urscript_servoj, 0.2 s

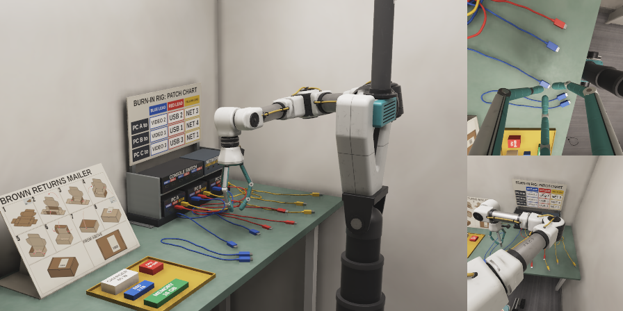R joints 80 35 -89 120 85 -88 -71, 455 -36 124, -9 5 -99, -91 40 10, 21, tips 0 -11 199, 21 12 200, -13 8 200. Torso joints 417. Base. Camera -510 1583 781, 50 -83 -25, -86 -51 0
servoj([1.4050, 0.6036, -1.5585, 2.1006, 1.4886, -1.5274, -1.2331])
rq_move(225)
set_thumb([0.000, -0.011, 0.199])
set_index([0.021, 0.012, 0.200])
set_middle([-0.013, 0.008, 0.200])
set_torso([0.417])
set_base([0.000, 0.000, 0.0000])

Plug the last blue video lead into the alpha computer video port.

servoj([1.4260, 0.5121, -1.6074, 2.1533, 1.4811, -1.5400, -1.5292])
set_torso([0.416])
set_base([0.000, 0.000, 0.0001])
